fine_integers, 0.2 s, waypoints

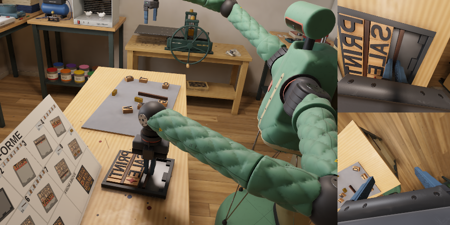R 857 -498 300, 0 0 -100, -22 -98 0, 110. L 598 551 27, 0 0 -100, -100 0 0, 9. Base. Camera 456 1272 652, 11 -87 -48, -98 -17 8
85681,-49819,30046,31206,-3507,-48,11000,59797,55083,2703,-22232,22127,21,860,0,0,0

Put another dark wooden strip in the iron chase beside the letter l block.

85683,-49835,30042,31211,-3509,-47,11000,59764,55061,2705,-22227,22120,20,2360,-2,2,3
